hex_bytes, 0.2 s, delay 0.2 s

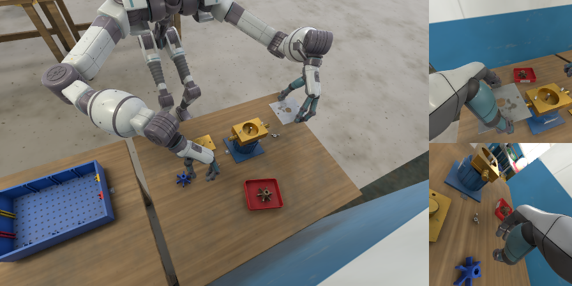R 19 732 297, 6 94 -35, 100 -7 -2, 33, tips 21 31 153, 34 85 155, 9 85 154. L 373 614 560, -38 90 -19, -43 1 90, 107, tips 21 5 153, 33 -124 156, 9 -122 155. Base. Camera 823, 8 85 51, 100 -10 0

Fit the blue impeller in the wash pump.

8287137EB7F38017DEB7B800800800800800800800800800800800800800800800393800800800800800800800800800800800800
